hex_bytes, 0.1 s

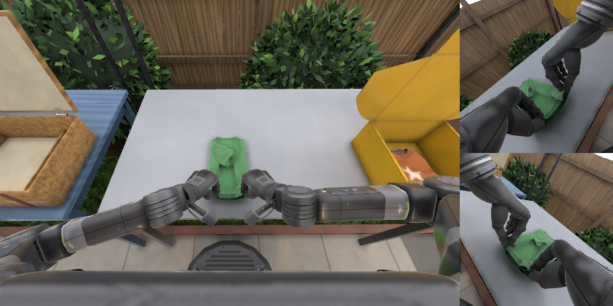R 51 560 233, -21 97 8, -41 -16 90, 0, tips 15 39 125, 19 53 126, 5 55 125, -12 47 121, -27 49 109. L -48 561 233, 21 98 8, -40 16 -90, 0, tips 16 -37 126, 22 -50 126, 3 -53 125, -12 -44 120, -28 -49 109. Base. Head 0 54. Camera 632, 0 82 57, 100 0 0

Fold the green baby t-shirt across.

7EC85B7B27E97F67FBFFF8008008008008008008008008008008008008008008007E67A67B28197F4806FFF800800800800800800800800800800800800800800800800800800800800
